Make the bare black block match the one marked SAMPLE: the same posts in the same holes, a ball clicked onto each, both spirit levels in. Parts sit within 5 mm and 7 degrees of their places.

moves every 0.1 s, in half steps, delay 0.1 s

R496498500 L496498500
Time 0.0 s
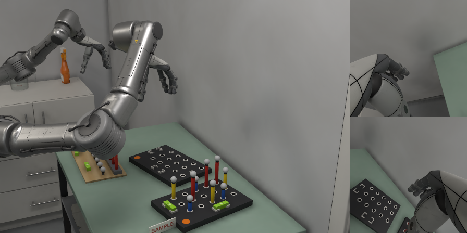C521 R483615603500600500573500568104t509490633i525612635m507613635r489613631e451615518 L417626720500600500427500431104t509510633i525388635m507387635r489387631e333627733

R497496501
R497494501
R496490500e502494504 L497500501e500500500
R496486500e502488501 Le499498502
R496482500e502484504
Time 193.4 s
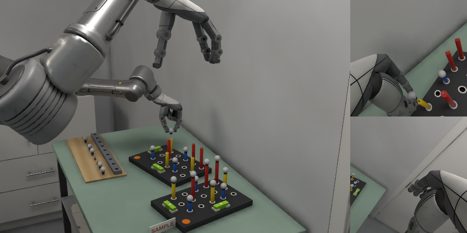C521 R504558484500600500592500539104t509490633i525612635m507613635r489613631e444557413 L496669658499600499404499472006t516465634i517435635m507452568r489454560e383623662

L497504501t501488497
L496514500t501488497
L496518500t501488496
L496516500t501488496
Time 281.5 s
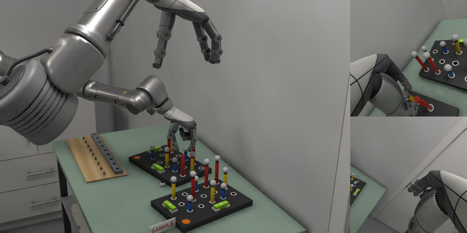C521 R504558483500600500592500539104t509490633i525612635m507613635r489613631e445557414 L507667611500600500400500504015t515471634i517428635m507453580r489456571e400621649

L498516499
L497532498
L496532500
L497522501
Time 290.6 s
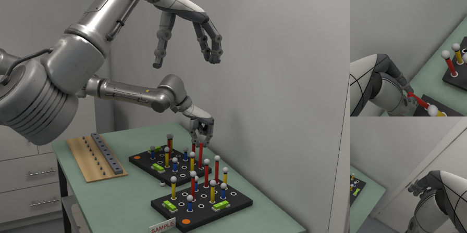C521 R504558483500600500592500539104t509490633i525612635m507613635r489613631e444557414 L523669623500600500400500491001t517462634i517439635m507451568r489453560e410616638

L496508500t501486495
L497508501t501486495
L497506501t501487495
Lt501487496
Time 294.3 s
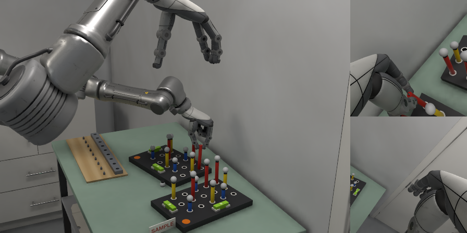C521 R504558483500600500592500539104t509490633i525612635m507613635r489613631e445557414 L522671623500600500400500491000t517462634i517439635m507451568r489453560e410618638

L499500502t501486496
Lt501487496
L496498500t501486495
L494496499t501487495
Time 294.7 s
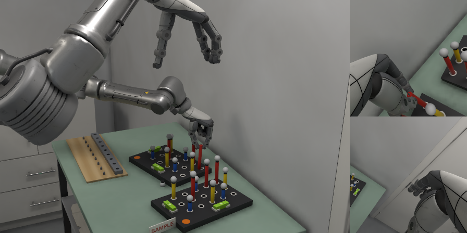C521 R504558483500600500592500539104t509490633i525612635m507613635r489613631e445557414 L523671623500600500400500491000t517462634i517439635m507451568r489453560e410617638

L494498499t501486495
L495496501t501486496
L495494504t501486496
L497496505t501486496
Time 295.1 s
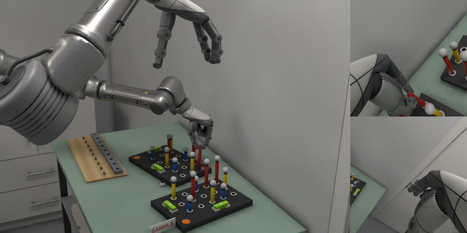C521 R504558483500600500592500539104t509490633i525612635m507613635r489613631e445557414 L522671623500600500400500491000t517462634i517439635m507451568r489453560e409618639

L498500503t501486495
L496502502t501486495
L496502500t501486495
L496504500t501486495
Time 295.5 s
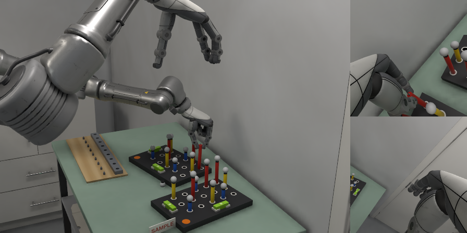C521 R504558483500600500592500539104t509490633i525612635m507613635r489613631e444557414 L522671623500600500400500491000t517462634i517439635m507451568r489453560e409618639

Lt501487496
Lt501487496
L497502501t501487496
L502500501t501486496
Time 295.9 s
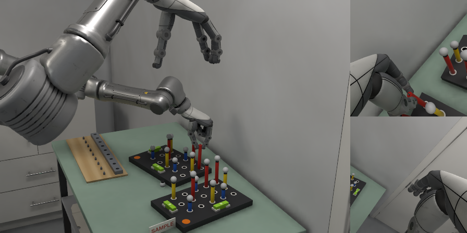C521 R504558483500600500592500539104t509490633i525612635m507613635r489613631e445557414 L522671623500600500400500491000t517462634i517439635m507451568r489453560e409618638

Lt501486496
L497498501t501486495
L497496498t501487495
Lt501486495
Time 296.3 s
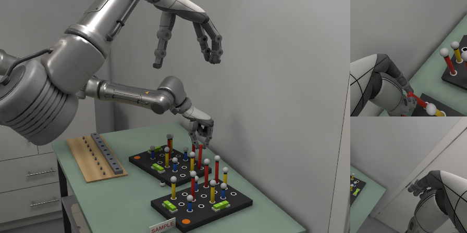C521 R504558483500600500592500539104t509490633i525612635m507613635r489613631e445557414 L523671623500600500400500491000t517462634i517439635m507451568r489453560e410617638

L498496499t501486496
L497494498t501486496
L497496498
L496500500
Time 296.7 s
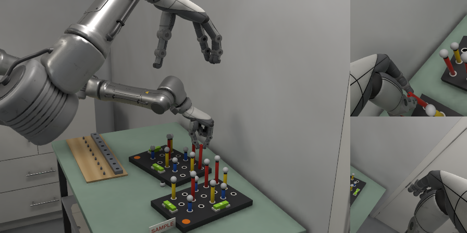C521 R504558483500600500592500539104t509490633i525612635m507613635r489613631e444557414 L523670623500600500400500491000t517462634i517439635m507451568r489453560e410617638

L497502501
L497504501
hold
hold
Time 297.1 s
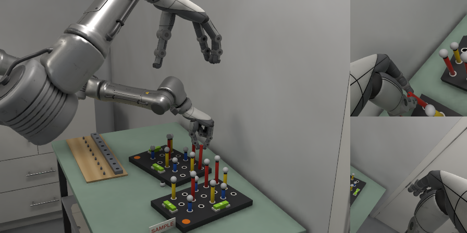C521 R504558483500600500592500539104t509490633i525612635m507613635r489613631e444557414 L523671623500600500400500491000t517462634i517439635m507451568r489453560e410617637

L495504501
L495502501
L495500501
L495500501
L492498502
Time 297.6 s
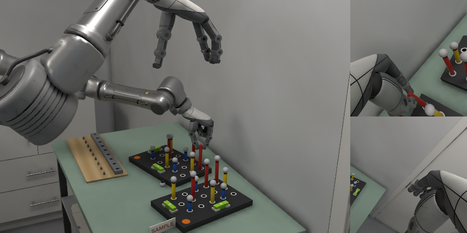C521 R504558483500600500592500539104t509490633i525612635m507613635r489613631e445557414 L523671623500600500400500491000t517462634i517439635m507451568r489453560e410618638

L491498499
L493498500
L495494504
L495496504
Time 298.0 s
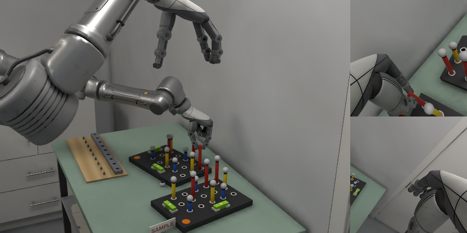C521 R504558483500600500592500539104t509490633i525612635m507613635r489613631e445557414 L522671622500600500400500491001t516462634i517439635m507451568r489453560e409618638

hold
L497502501
L497502501
L496504500
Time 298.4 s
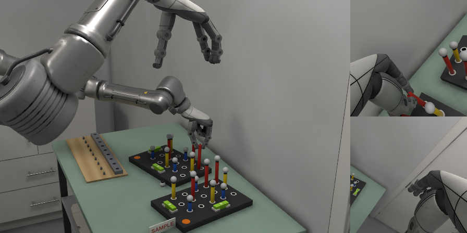C521 R504558483500600500592500539104t509490633i525612635m507613635r489613631e444557414 L522671623500600500400500491001t517462634i517439635m507451568r489453560e409618639

hold
hold
L498502503
L498500503
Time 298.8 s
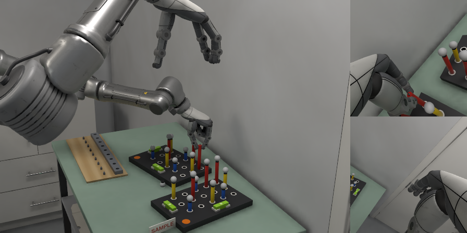C521 R504558483500600500592500539104t509490633i525612635m507613635r489613631e445557414 L522671623500600500400500491000t517462634i517439635m507451568r489453560e409618638

L498500503
L496498502
L496496502
L496498502
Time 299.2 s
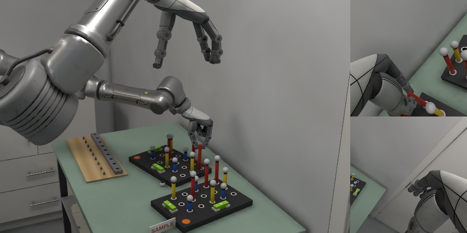C521 R504558483500600500592500539104t509490633i525612635m507613635r489613631e445557414 L522671623500600500400500491000t517462634i517439635m507451568r489453560e409618639

L498496503
L499494502
L499496502
L497500501
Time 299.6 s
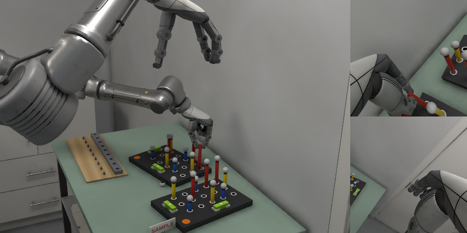C521 R504558483500600500592500539104t509490633i525612635m507613635r489613631e444557414 L522670624500600500400500491001t517462634i517439635m507451568r489453560e409618639

L497502501
L497502501
L497504501
L496504500
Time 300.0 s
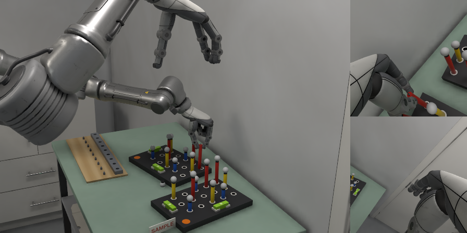C521 R504558483500600500592500539104t509490633i525612635m507613635r489613631e444557414 L523671624500600500400500491000t517462634i517439635m507451568r489453560e410618638

hold
L497500501
L499498502
L500500500
